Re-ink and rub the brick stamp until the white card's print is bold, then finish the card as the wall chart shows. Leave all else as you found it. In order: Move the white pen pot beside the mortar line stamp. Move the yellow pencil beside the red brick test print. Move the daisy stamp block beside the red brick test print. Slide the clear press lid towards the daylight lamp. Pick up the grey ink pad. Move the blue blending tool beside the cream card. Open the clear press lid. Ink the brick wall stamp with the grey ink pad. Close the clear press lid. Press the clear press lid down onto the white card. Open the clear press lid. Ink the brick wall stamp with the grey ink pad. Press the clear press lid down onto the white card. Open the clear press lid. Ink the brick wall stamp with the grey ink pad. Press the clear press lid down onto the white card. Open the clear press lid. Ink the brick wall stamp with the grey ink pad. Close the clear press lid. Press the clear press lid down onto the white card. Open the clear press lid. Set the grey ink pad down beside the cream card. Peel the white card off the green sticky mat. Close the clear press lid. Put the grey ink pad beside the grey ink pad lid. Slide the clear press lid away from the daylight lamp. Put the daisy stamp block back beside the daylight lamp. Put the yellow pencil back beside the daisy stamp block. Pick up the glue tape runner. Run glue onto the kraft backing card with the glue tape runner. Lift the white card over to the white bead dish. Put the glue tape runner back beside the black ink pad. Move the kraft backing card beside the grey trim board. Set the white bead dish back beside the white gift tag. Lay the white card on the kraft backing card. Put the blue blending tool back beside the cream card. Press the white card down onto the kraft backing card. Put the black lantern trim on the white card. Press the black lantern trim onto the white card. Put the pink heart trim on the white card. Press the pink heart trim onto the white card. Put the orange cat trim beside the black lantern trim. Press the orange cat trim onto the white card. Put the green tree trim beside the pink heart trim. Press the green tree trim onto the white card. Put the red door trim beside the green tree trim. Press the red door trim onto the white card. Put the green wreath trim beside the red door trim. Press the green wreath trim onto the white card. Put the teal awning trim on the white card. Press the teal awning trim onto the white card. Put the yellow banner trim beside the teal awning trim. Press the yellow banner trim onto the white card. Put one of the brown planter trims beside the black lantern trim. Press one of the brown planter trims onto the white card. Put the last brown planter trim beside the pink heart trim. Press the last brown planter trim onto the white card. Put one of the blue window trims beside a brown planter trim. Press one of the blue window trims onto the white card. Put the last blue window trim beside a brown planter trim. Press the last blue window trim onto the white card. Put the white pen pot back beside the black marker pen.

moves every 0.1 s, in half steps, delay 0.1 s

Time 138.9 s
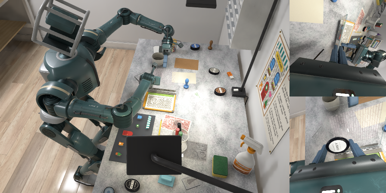C547 R508757523512570570598500483069e474706415 L526745538488570429488428431004e465699608

R502512510
hold
R500500500
hold
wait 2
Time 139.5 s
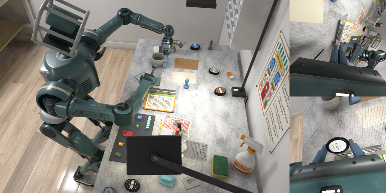C547 R508759524512570570598500483069e474706416 L526745538488570429488428431004e465699608

R501502503
R501504503
hold
hold
R509504500
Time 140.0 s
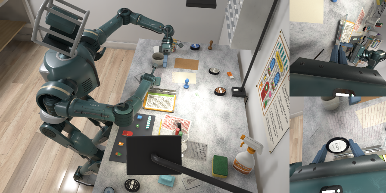C547 R508759524512570570598500483069e474706416 L526745538487570429488428431004e465699608

R524504497
R537504495
R539502496
R541502495
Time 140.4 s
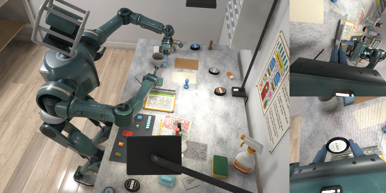C547 R513759523512570570599500483069e475709418 L526745538488570429488428431004e465699608

R542504493
R542504493
R541502495
R541502495
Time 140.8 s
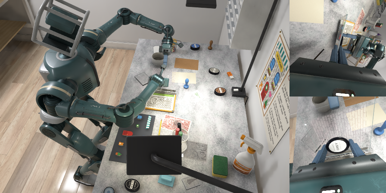C547 R521759522512570570599500483069e475712420 L526745538488570429488428431004e465699608

R542502493
R541502495
R541502495
R541504495
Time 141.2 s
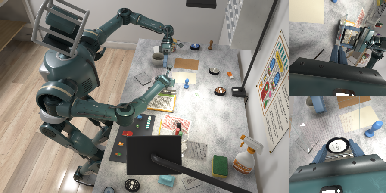C547 R529759520512570570599501483069e475714424 L526745538488570429488428431004e465699608

R542504493
R541502495
R540500496
R532494503499500497500
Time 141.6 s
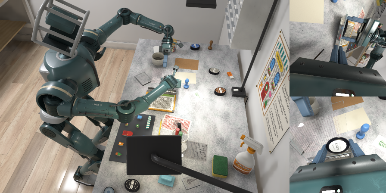C547 R538759519512570570599501483069e476715431 L526745538488570429489428431004e465699608

R521486516
R503480524
R485484524
R469492520
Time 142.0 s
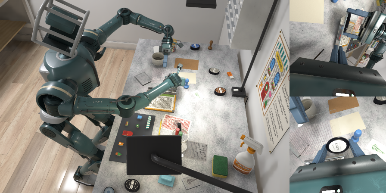C547 R541756521513571570598500483069e476714435 L526745538488570429489428431003e465699609

R460498515
R458502512
R458504512
R457504513
